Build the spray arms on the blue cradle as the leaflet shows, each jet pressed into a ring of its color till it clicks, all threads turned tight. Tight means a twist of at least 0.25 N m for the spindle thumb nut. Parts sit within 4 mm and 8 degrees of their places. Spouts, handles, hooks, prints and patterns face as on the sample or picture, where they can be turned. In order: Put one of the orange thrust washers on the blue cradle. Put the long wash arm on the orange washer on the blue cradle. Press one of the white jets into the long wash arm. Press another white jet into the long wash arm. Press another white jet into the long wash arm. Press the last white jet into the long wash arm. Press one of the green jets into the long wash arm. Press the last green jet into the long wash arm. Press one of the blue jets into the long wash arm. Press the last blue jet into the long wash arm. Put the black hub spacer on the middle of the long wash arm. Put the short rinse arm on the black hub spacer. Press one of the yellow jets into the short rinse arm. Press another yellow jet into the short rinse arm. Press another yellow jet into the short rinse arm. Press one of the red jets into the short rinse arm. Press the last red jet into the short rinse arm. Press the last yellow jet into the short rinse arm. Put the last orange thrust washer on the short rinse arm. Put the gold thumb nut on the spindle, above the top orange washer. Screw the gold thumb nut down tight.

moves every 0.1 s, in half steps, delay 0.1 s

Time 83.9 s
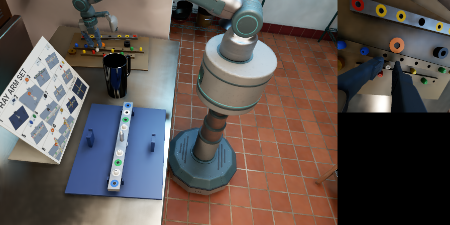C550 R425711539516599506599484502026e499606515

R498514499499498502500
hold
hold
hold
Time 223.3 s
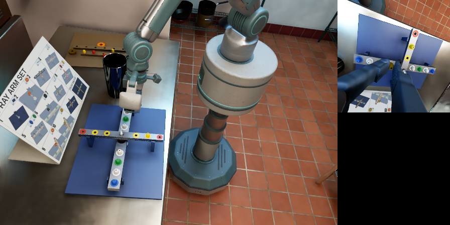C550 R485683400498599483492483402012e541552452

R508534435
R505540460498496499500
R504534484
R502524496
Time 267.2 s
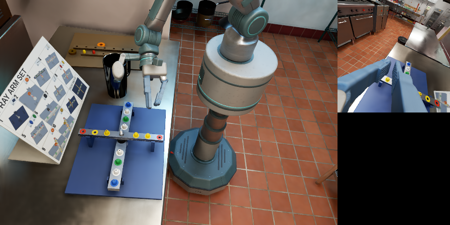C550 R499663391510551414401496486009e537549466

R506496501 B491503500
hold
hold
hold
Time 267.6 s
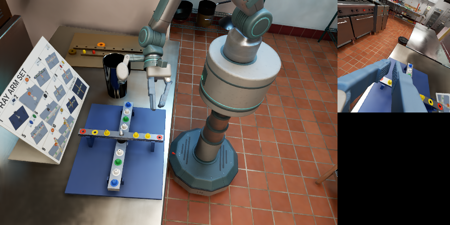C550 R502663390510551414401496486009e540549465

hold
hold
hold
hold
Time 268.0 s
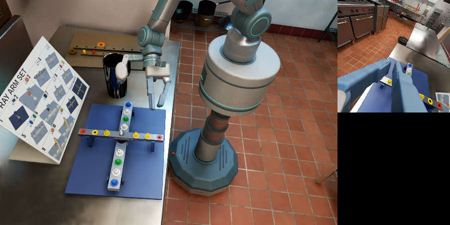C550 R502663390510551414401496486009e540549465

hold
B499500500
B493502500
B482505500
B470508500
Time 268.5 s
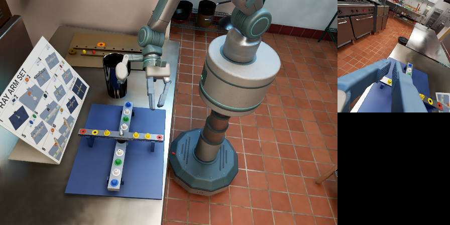C550 R502663390510551414401496486009e541549465

B459511500
B450514500
B443516501
B438517501
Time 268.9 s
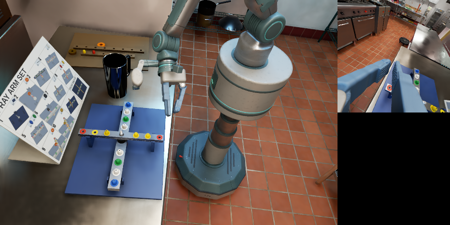C550 R518663383510551414401496486009e556548458

B436518500
B436518500
B439517501
B444515501
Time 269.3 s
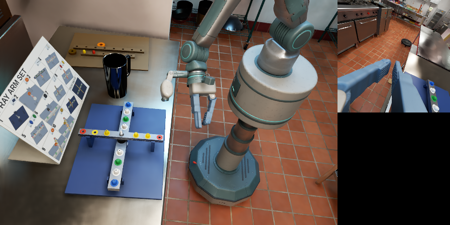C550 R543663371510551414401496486009e581549446

B451513500
B460511500
B471508500
B483505500
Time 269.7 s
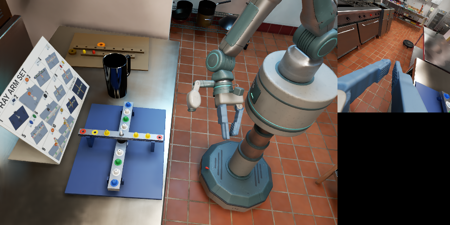C550 R564663362510551414401496486009e601549438

hold
hold
hold
hold
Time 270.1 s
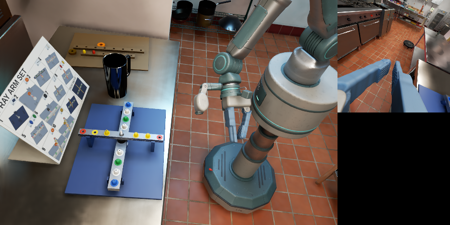C550 R567663361510551414401496486009e605549436

hold
hold
hold
hold
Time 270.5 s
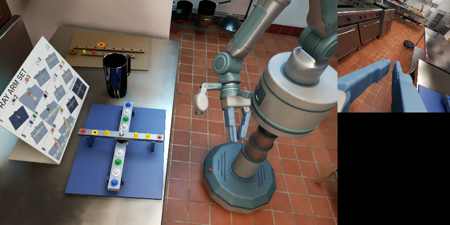C550 R567663360510551414401496486009e605549436

hold
R504502502e498508499
R504512502e498516499
R504520502e498526499
R502528501e498532499
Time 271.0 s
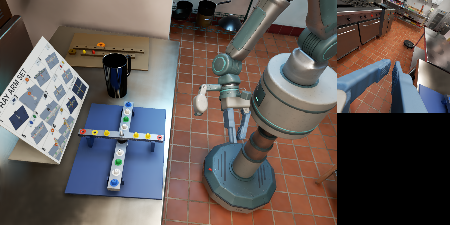C550 R567665360510551414401496486009e605550436

R502534501e498540499
R504542502e496546498
R504548502e492550498
R503550504e490550497
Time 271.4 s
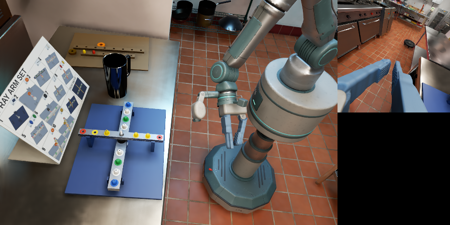C550 R567673360510551414401496486009e605558435

R501544503e494546499
R502538501e498544499
R504536502e500542500
R504538502e498544499
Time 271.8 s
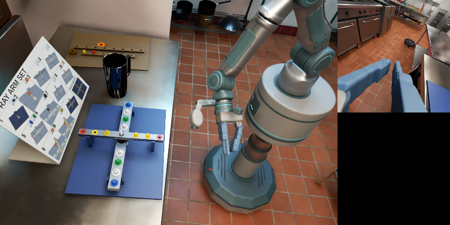C550 R567684360510551414401496486009e604568435

R504538502e498544499
R502540501e498544499
R502538501e500544500
R501540503e498546499
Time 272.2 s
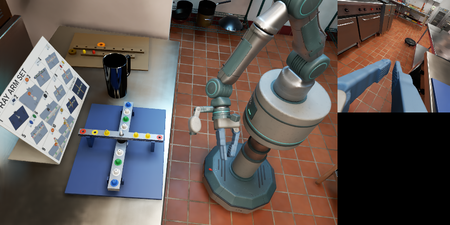C550 R567693360510551414401496486009e604576435

R503538504e500544500
R504542502e498546499
R504544502e496548498
R502542501e498546499
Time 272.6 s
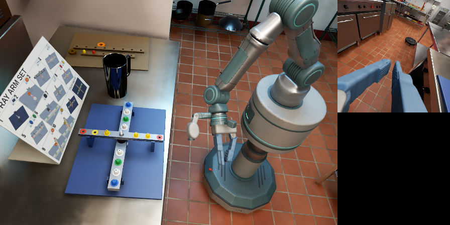C550 R567702360510551414401496486009e604586435

R502540501e498546499
R502540501e498546499
R504540502e498544499
R501540503e498544499
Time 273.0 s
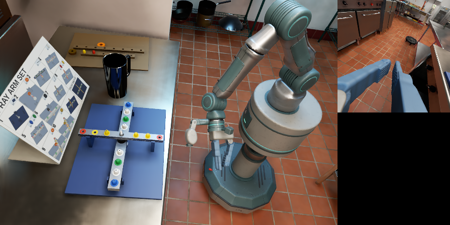C550 R567712360510551414401496486009e604595435

R501540503e498544499
R502540501e498544499
R504538502e498544499
R504536502e500542500
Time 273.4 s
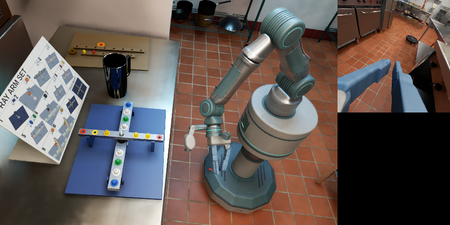C550 R567721360510551414401496486009e604604435

R502538501e500542500
R502540501e498546499
R502544501e496546498
R502540501e498544499
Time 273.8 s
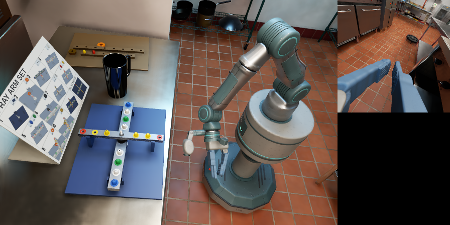C550 R567729360510551414401496486009e604613435

R502538501e500542500
R504532502e504540502
R503524504e507534504
R501514503e504524502
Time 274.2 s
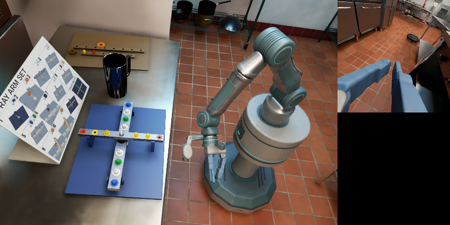C550 R567738360510551414401496486009e604622435

R502508501e498514499
R502502501
hold
hold
R510512507504494502512
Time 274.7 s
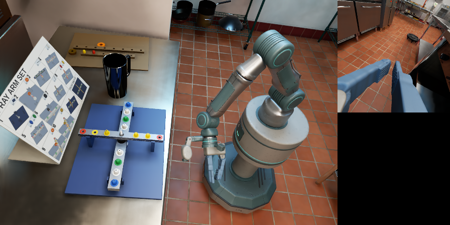C550 R567739361510551414401496486009e605625436

R520526514508488502500
R529542523511482501500
R536554531514476503500
R545568543519470503500
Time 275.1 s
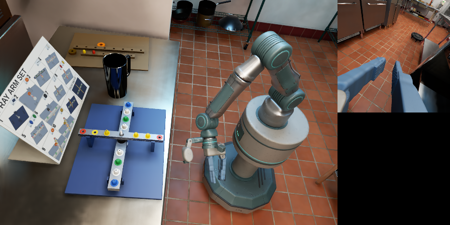C550 R570743362515554417402496480021e603627435

R554578554522464505500
R555582564522460505500
R553580569522458505500
R550576574521456504500
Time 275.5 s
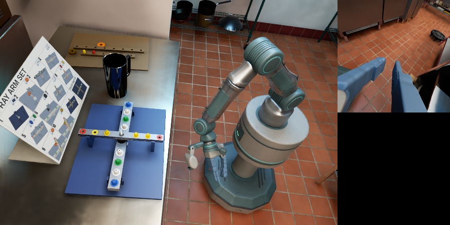C550 R581761374533566433411498454021e597632433

R547574580521454504500
R543570584519454503500
R538568589519454503500
R534566593516452504500
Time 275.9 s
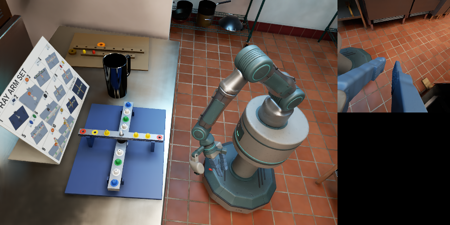C550 R590777390550575456431504428021e590640431

R530564596516450504500
R525560598514448503500
R519558599514448503500
R512558600513446502500
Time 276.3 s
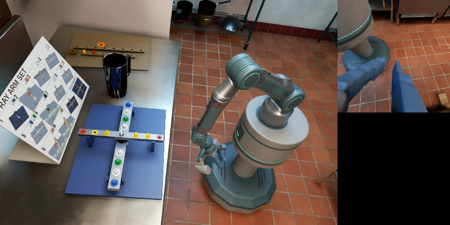C550 R596791410559579484460512409021e584649430

R507558602509442500500
R502556602507440499500
R496556601506438501500
R489558597503436499500
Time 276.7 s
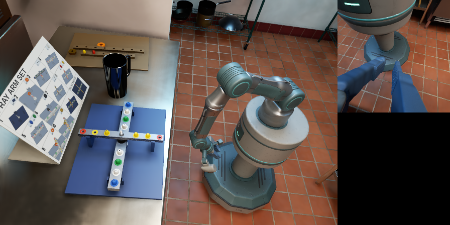C550 R598804431560579513499517402021e578660429

R483558592502434496500
R479558586500434496500
R475558577496434494500
R474560570495434493500
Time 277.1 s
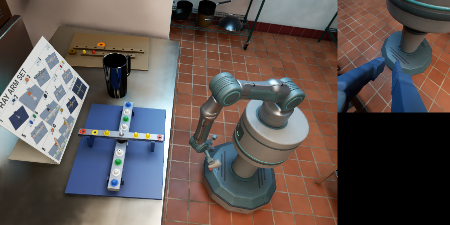C550 R594816451549578540544517412021e573672428

R474562561493436492500
R475564550489436490500
R475564541488436489500
R480566530487436487500
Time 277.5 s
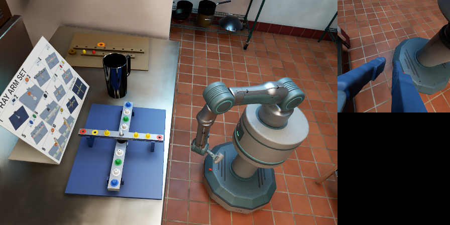C550 R589830464533577554580508441021e569685428

R484568523485438486500
R490570515484440483500
R496570509484440483500
R504572500482440482500
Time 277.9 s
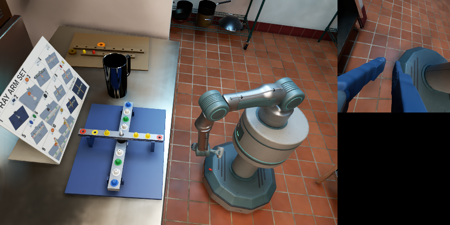C550 R585845469517581557598493482021e567698429

R512572495479442480500
R519572489478442478500
R526570488478444478500
R536568482478444478500
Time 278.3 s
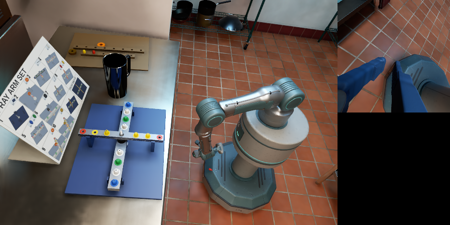C550 R587860468506586550594478526021e567711430

R544566480477446475500
R554564478475446474500
R560560479475448474500
R559550480478454478500
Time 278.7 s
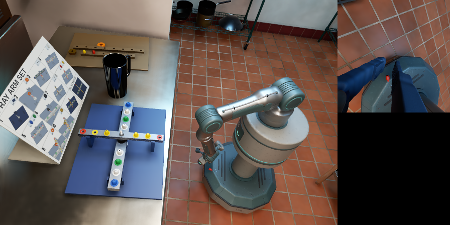C550 R596875464505592538570470564021e568724432

R553538484480462481500
R542526488485472486500
R531518491489480490500
R516508495494490495500
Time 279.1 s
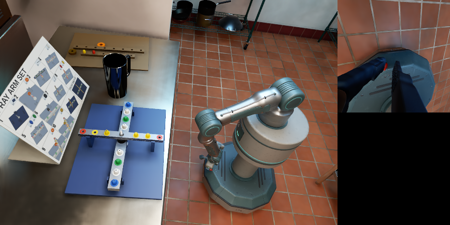C550 R606884461509596528546471584021e570733433

hold
hold
hold
R500498500500500500500
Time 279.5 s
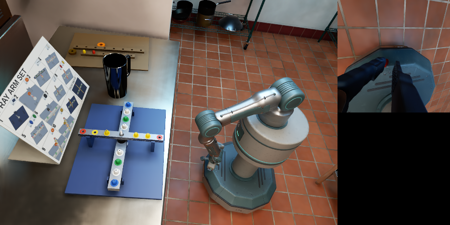C550 R609885460511596525539473588021e570735434

R500504500500500500503
R502516501
R502522501
R502522501
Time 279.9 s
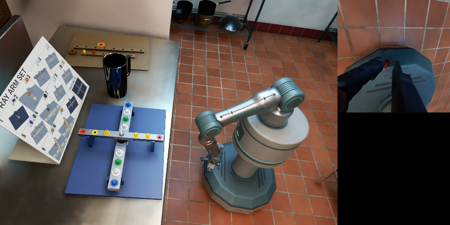C550 R609887460511596525539472588024e571736434

R500514500
R500506500
R498500499
hold
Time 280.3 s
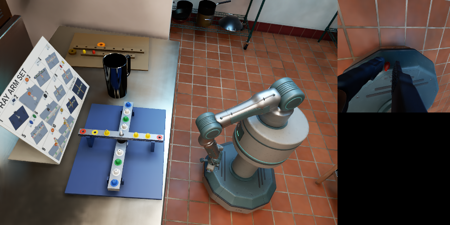C550 R609891460511596525539472588024e572739434

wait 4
R498498499
hold
hold
hold
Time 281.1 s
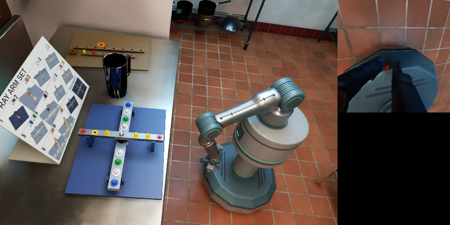C550 R609891460511596525539472588024e572739434

R500504500497500501494
R498508499
R498510499496500503500
R498508499496500503500
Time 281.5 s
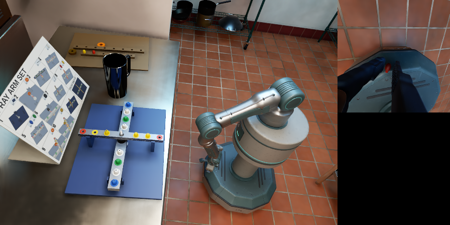C550 R609892460511596524539474588018e572740435

R500504500497500501500
hold
hold
R500498500
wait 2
R500500500
R500506500e499508502
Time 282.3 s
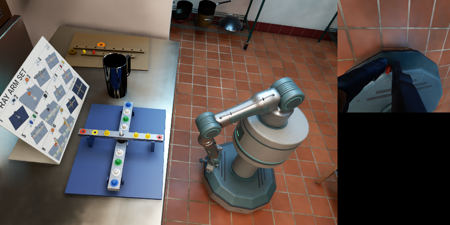C550 R608893460510597523539475589018e572741436

R500510500e499512502
R502506501
hold
hold
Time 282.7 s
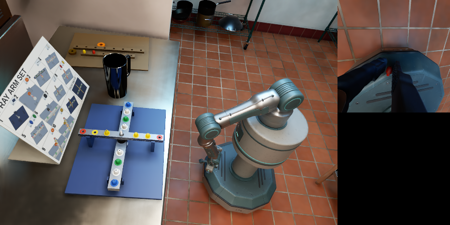C550 R608895460510597522539475589018e572743436

hold
R500498500500500500496
hold
hold
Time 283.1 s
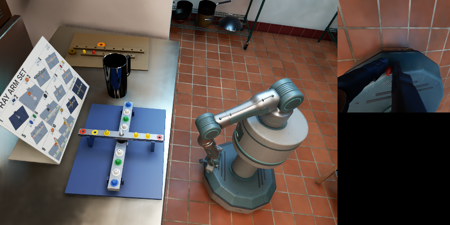C550 R608895460510597523539475589014e572743436

hold
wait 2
R500498500503500499500
R501498498506500496496
R501498498505500498500
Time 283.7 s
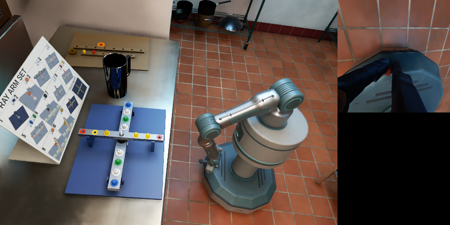C550 R608895460510597523539474588014e572743436

R503498499503500499500
hold
hold
hold
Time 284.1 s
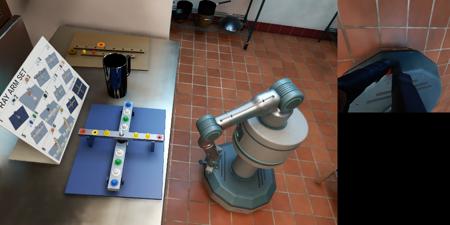C550 R608895459512596526539472588011e573743433

hold
R502494501
R502492501
R500492500
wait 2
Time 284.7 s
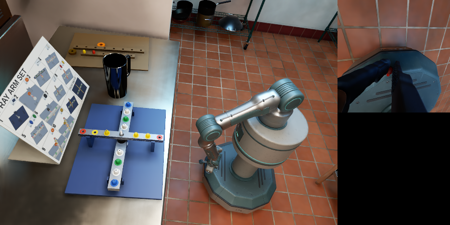C550 R609894459512596526539472588011e573742433

hold
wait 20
R496478498
R489456495501500503500
R479432489502498505500
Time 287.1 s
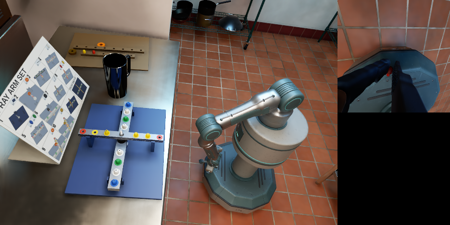C550 R608891459511596526539472588011e572741433

R476416486502498510500
R471402483502496514500
R468396479504494518500
R466396478506494519500
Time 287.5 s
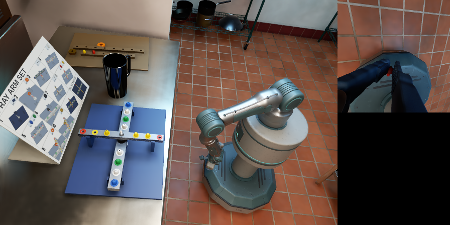C550 R602873456503596527539474588011e570725427

R464396478505494521500
R463396475504494520500
R463396472505494521500
R463398472505494521500
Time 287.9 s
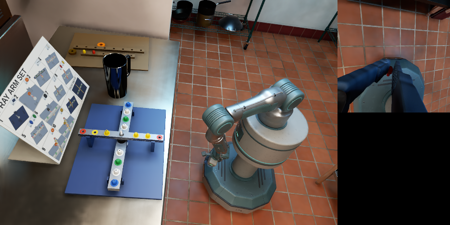C550 R595851450488595530539477589011e572704416

R463398470504494522500
R462398469504494522500
R462398469505496521500
R462398469505496521500
